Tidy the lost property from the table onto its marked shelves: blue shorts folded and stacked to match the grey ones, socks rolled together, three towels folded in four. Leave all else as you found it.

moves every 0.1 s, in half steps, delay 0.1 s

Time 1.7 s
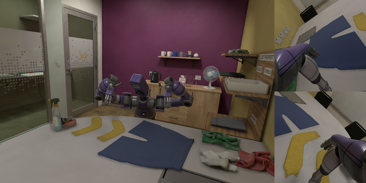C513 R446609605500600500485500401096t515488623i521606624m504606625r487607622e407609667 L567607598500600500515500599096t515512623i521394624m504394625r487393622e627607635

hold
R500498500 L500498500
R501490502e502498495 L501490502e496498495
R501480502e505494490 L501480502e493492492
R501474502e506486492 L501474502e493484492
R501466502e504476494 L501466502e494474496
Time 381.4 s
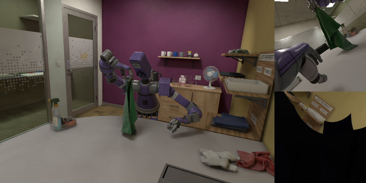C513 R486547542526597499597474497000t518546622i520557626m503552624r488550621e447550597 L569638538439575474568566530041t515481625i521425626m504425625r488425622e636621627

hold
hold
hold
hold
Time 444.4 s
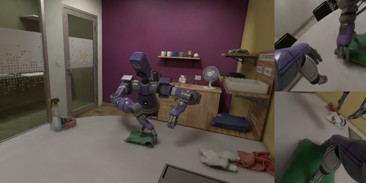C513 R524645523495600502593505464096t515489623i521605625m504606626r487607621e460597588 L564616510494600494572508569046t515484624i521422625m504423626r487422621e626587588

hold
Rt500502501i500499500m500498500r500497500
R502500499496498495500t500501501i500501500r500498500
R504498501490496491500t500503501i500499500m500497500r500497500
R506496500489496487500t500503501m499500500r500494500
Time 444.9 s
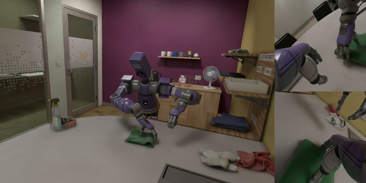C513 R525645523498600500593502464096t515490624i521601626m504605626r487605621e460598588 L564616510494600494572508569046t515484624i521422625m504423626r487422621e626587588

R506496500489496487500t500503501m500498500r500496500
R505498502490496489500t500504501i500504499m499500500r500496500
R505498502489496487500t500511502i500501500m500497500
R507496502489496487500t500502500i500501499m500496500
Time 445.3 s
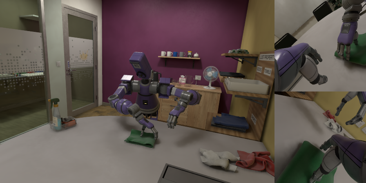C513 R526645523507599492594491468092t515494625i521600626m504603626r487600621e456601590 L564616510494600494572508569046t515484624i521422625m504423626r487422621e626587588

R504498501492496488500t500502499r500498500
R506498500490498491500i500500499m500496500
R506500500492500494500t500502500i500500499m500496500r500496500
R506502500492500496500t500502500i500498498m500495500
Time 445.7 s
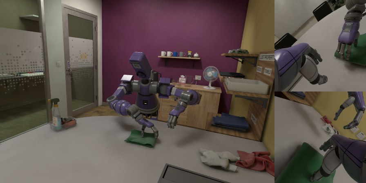C513 R528644523515598485594481470084t515498624i521595627m504598625r487597621e453605593 L564616510494600494572508569046t515484624i521422625m504423626r487422621e626587588

R508502499492502496500t500505500i500498498m500495500r500495500
R508502499492502496500t500504500i500510498m500495500
R508502499492502496500t500509501i500503500
R506504500492502496500t500501500i500498499r500497500
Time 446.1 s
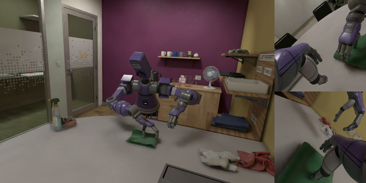C513 R529644522517596479593478471079t515501625i521600626m504592625r487592621e451607594 L564616511494600494572508569046t515484624i521422625m504423626r487422621e626587588

R506502498492502496500t500503500i500491500m500495500r500495500
R508502497492500496500i500495498
R508504499492500496500t500503500i500494499m500496500
R504506501496500501500t500503500i500497500
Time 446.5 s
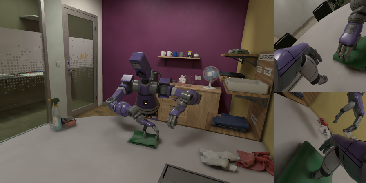C513 R531644522519595473592474471070t515504625i521591625m504588625r487588621e451608595 L564616511494600494572508569046t515484624i521422625m504423626r487422621e626587588

R502510499500502506500t501501500r500498500e504490494
R501510497503500508500t501510500i500495500m500496499r500495500
R502512499503500509500t501501500i500499500m500499500r500499500
R502512499503500509500t501503500i500499500m500499500r500498500
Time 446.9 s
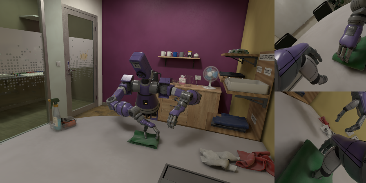C513 R531646522514595473593478471062t514508625i521586626m504585625r487584621e451607594 L564616511494600494572508569046t515484624i521422625m504423626r487422621e626587588

R502512499503500508500t501504500i500498500m500498500r500496500
R502514499503500508500t501504500i500498500m500498500r500497500
R502514499503500508500t501501500m500499500r500501500
R500514500t502504500i500498500m500499500r500499500
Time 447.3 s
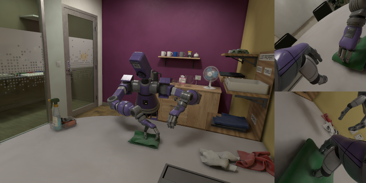C513 R531647522508597475594485470059t513510624i520585626m504583625r487581621e454605592 L564616511494600494572508569046t515484624i521422625m504423626r487422621e626587588

R496512501t502511500i500494500m500497500r500497500
R494510502t503520498i500490499m500494499
R496510501t503522497i500488499m500493499r500496500
R498510501t503514498m500493499r500494500
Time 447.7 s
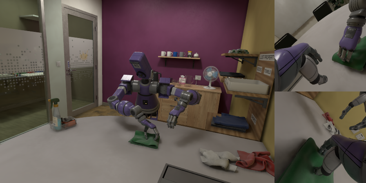C513 R530648522506597476594486470041t514521624i520577625m504579625r487579621e454605592 L564616511494600494572508568046t515484624i521422625m504423626r487422621e626587588

Rt502505500m500494500r500492500
Rt501499501m500495500r500492500
Rt501498501r500494500
Rt501497501i500499500m500497500r500496500
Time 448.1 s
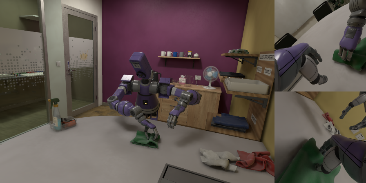C513 R531648522507597475594486470029t514528623i520572625m504573625r487571621e453605592 L564616511494600494572508569046t515484624i521422625m504423626r487422621e626587588

Rt501496501i501500500m500499500r500499500
R494506502t501495501r500501500
Rt501490501i500504500m500504500r500507500
R492508501t501493501i500501500m500502500r500505500
R492508501t501491501i500502500m500502500r500504500
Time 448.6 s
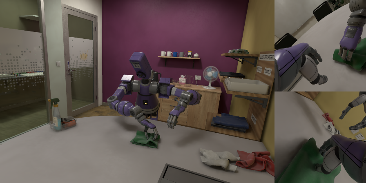C513 R530648522507597475594485470032t514526623i521574625m504573625r487571621e453605593 L564616511494600494572508569046t515484624i521422625m504423626r487422621e626587588

R490508501501500497500t501494502m500501501r500499500
R492506503t501498501r500497500
R492506503t501504500i500497500m500499500r500496500
R492508503t502511498i500492499m500495499
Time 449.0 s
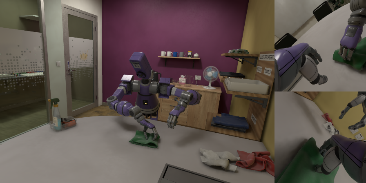C513 R529647522508597475594484470036t514525624i521576625m504576626r487574621e452606593 L564616511494600494572508569046t515484624i521422625m504423626r487422621e626587588

R492508503t503519495i500487498m500492498r500497500
R494506502t504528490i500482496m500489497r500497500
R496504501t504523491r500496500
R496504501501500502500t503518493i499486497m500492499r500496500
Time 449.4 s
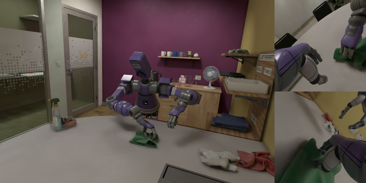C513 R528648523508597475594484470015t515538621i521567624m504570624r487570622e451606594 L564616511494600494572508569046t515484624i521422625m504423626r487422621e626587588

R494502502t503513495i499488497m500494499r500496500
R494502502t503516493i499486496m500492498r500496500
R494502500501500502500t503515494i500486496m500493498r500495500
R494502500t503518492i500484495m500492498
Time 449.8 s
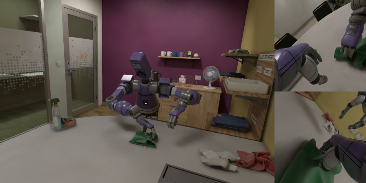C513 R527648523508597475594485470011t515540621i521567625m504567624r487567622e450606594 L564616511494600494572508569046t515484624i521422625m504423626r487422621e626587588

R494502502501500504500t503519492
R494502502t504526487i499480493m501490497
Rt505528486i499479493m501489497r500497499
R494502502503500501500t505528485m501489496
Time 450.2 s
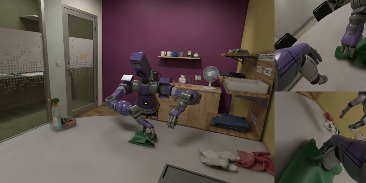C513 R526647523506597476595487470010t515541621i521566625m504566625r487564622e450605594 L564616511494600494572508569046t515484624i521422625m504423626r487422621e626587588

R494502502t505528485i499478492m500489496r500496499
R494502500501500502500t505529484i499477491m500488495
R494502502501500504500
R494502502
